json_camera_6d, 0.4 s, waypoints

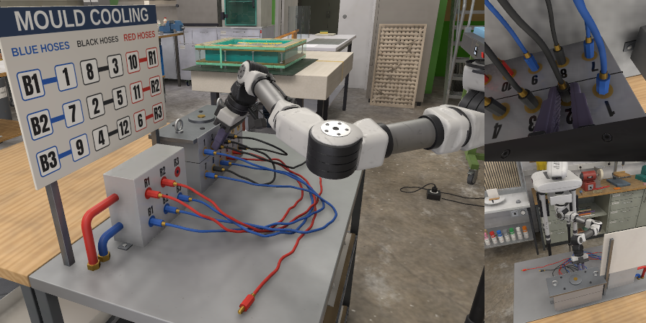R -69 -50 1078, -43 75 49, -37 35 -86, 15. Base. Camera 489, -2 -92 -38
{"arm": {"position": [-0.069, -0.050, 1.078], "rotation": [0.821, 0.555, -0.132, -0.374, 0.349, -0.859], "gripper": 0.015}, "base": [0.000, 0.000, 0.000]}

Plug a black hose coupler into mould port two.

{"arm": {"position": [-0.077, -0.050, 1.081], "rotation": [0.817, 0.563, -0.126, -0.375, 0.352, -0.857], "gripper": 0.000}, "base": [0.000, 0.000, 0.000]}
